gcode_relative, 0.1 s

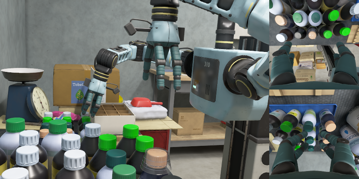R 513 -171 936, 31 1 -95, -3 100 0, 32, tips 19 -24 131, 19 24 131, -19 24 131, -19 -24 131. L 372 290 1136, 0 0 -100, 0 -100 0, 112, tips 19 66 131, 19 -66 131, -19 -66 131, -19 66 131. Base. Camera 570 913 1226, -21 -96 -18, -98 21 6

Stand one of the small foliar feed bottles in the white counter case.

T1 G91 G1 X0.1 Y-3.9 Z-5.6 A0.0 B0.0 C0.0 S32.4
